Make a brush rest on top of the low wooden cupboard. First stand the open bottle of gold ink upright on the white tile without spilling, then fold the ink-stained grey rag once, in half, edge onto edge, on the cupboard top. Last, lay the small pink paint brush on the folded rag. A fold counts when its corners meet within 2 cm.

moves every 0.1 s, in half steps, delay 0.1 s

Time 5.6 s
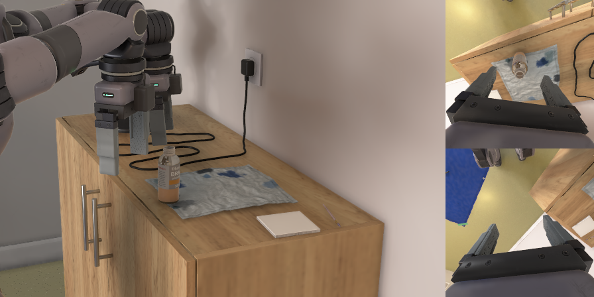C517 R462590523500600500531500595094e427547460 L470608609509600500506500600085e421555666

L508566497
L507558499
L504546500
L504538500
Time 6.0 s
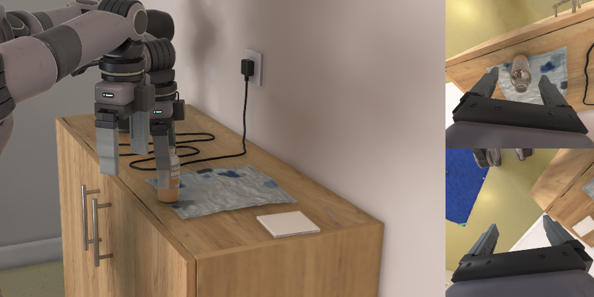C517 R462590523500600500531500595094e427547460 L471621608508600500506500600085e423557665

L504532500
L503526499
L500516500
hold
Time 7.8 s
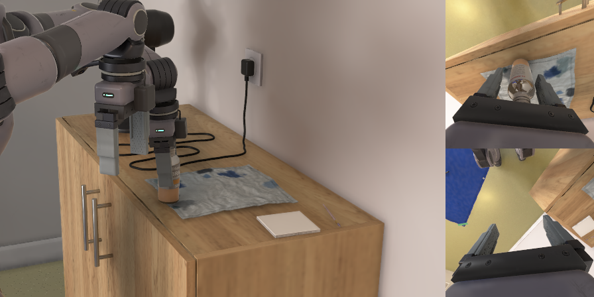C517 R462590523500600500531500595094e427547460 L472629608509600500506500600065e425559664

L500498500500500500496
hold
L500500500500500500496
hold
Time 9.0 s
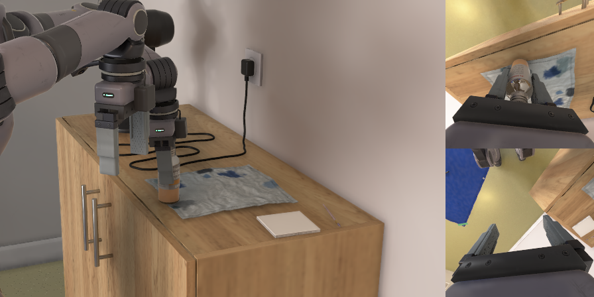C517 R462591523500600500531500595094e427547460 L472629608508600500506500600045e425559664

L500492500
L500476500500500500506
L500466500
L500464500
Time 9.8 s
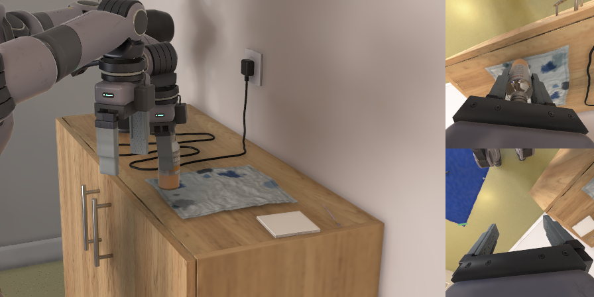C517 R462590523500600500531500595094e427547460 L472622608508600500506500600044e424557665

hold
L507500494
L522500486500502500500
L540498474
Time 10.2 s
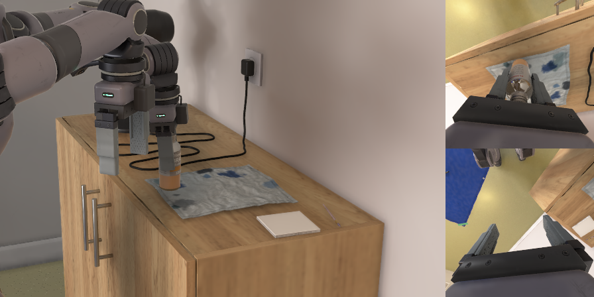C517 R462590523500600500531500595094e427547460 L473622607508600500506500600044e424558665

L557498467500502500500
L567498458500504500500
L573498456
L573498456501504498500e562522451
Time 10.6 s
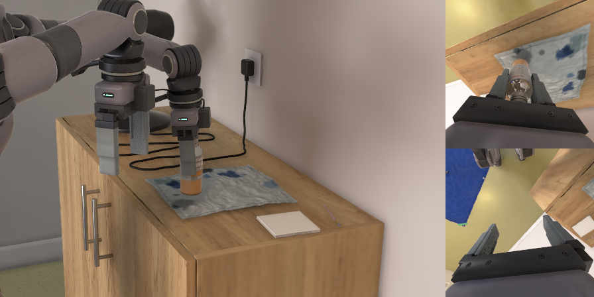C517 R462590523500600500531500595094e427547460 L486622600508600499509500600044e435564658

L571500455
L571498455498504499500
L571498455498504499500
L573498456
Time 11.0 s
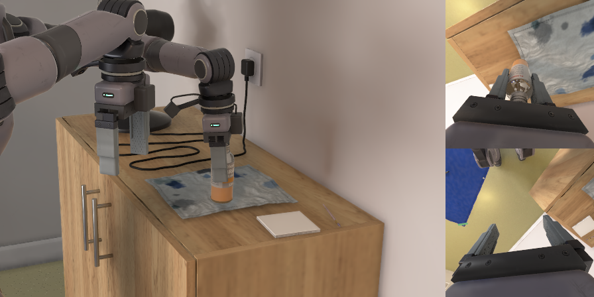C517 R462590523500600500531500595094e427547460 L502622590508600499512500599044e448569647

L573498456501504498500
L570498457
L570498457500504500500
L561502462
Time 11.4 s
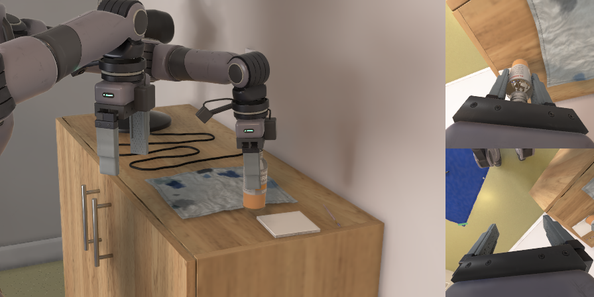C517 R462590523500600500531500595094e427547460 L517621581508600499514500599044e459572632

L546506471
L529512485499502497500
L514520493
L505524498
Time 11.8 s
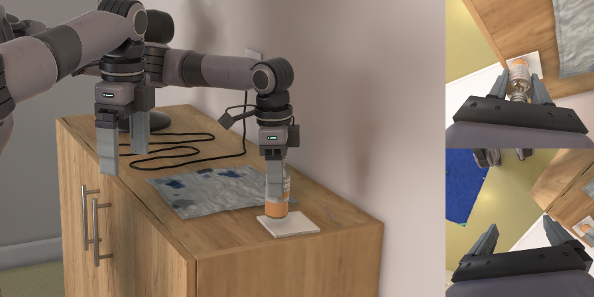C517 R462590523500600500531500595094e427547460 L526623575509600498516500599044e464572620

L503524499
L500518500
hold
hold
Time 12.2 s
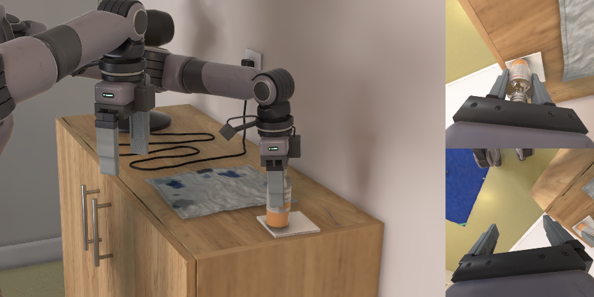C517 R462591523500600500531500595094e427547460 L527628575509600498516500599044e464574619

hold
L500500500500500500531
hold
hold
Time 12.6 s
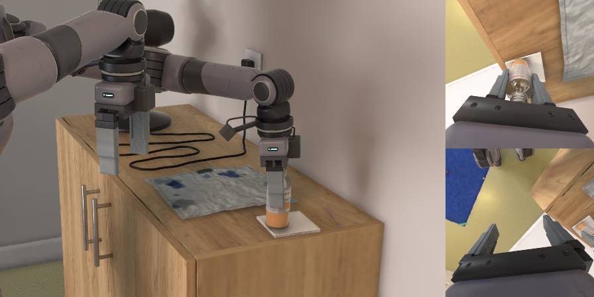C517 R462591523500600500531500595094e427547460 L527628575509600498516500599044e464574619

L500498500
hold
hold
L490494502
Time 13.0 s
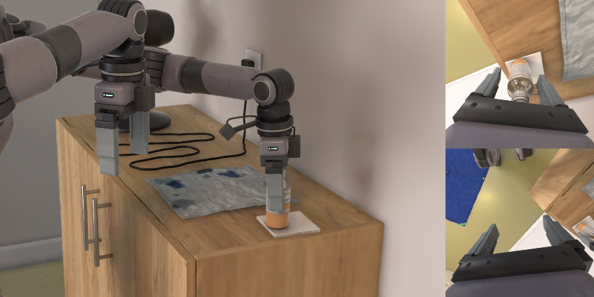C517 R462590523500600500531500595094e427547460 L527628575509600498516500599075e464574619

L476484504e493492525
L457470507e488484541
L436454510
L420452516499494502460
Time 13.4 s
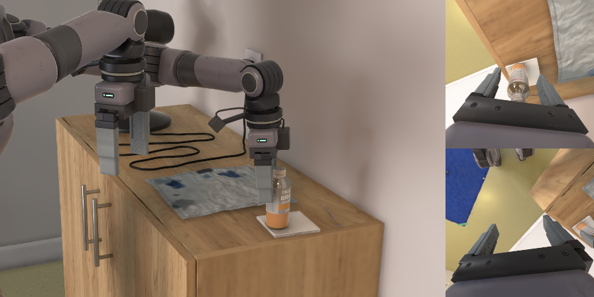C517 R462591523500600500531500595094e427547460 L520623576509600498516500599075e463572624

L413460522501482503460
L413478526500472504460
L421494528499466506462
L428502528498462508500
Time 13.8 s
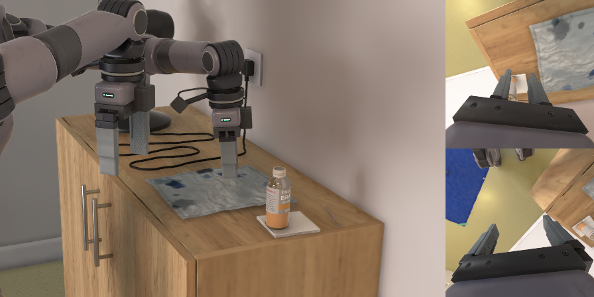C517 R462591522500600500531500595094e427547460 L502616581507600499501501600035e456570637

L428504529498462508500
L430504528499462506500
L434504525499464506500
L444504521500470504500
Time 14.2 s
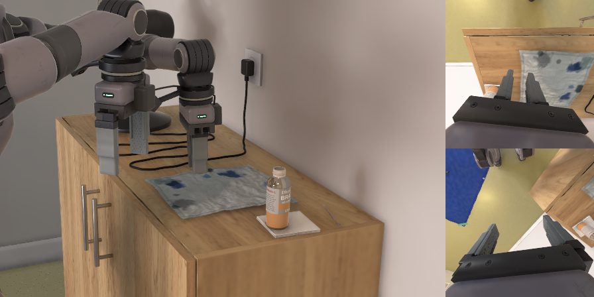C517 R462590523500600500531500595094e427547460 L486616587503600500473501596028e448569647

L460502515500478504500
L478502510500488504500
L491502505
L497500501500500500500
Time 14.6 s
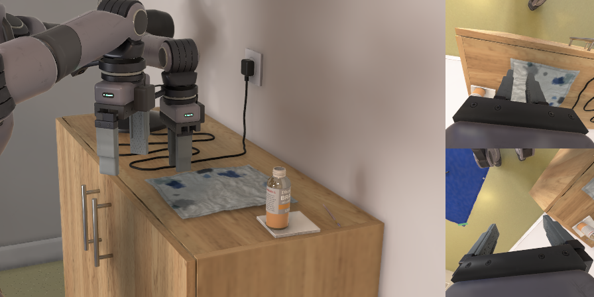C517 R462590523500600500531500595094e427547460 L479617590500600500460500592028e443568652

hold
hold
L503518497
L505538494
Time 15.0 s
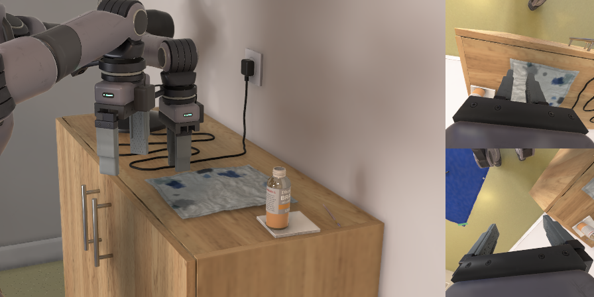C517 R462590523500600500531500595094e427547460 L479617590500600500460500592028e443568652

L507560490e505512494
L508572488
L506568492
L503554493
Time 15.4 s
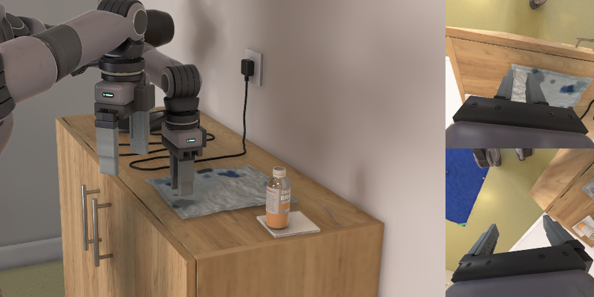C517 R462590523500600500531500595094e427546460 L480630588500600500460500592028e444571651

L503540497
L503532499
L500528500
L500524500
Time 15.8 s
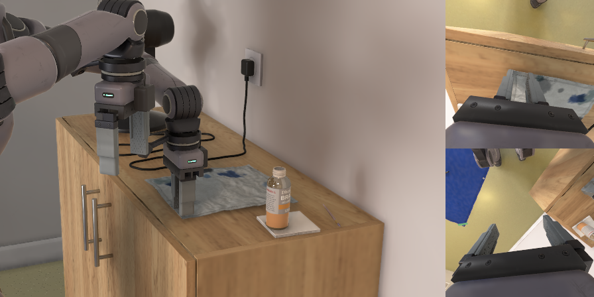C517 R462591523500600500531500595094e427547460 L480639587500600500460500592028e445574649

L500514500
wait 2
L500504500
L500506500
hold
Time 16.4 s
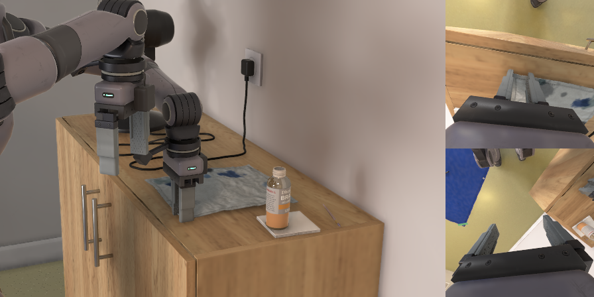C517 R462590522500600500531500595094e427547460 L480642587500600500460500592028e444575649

L500506500
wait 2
L500504500500500500495
L499504502
L498504504
L498504505
L497504507
L497504507502500501495
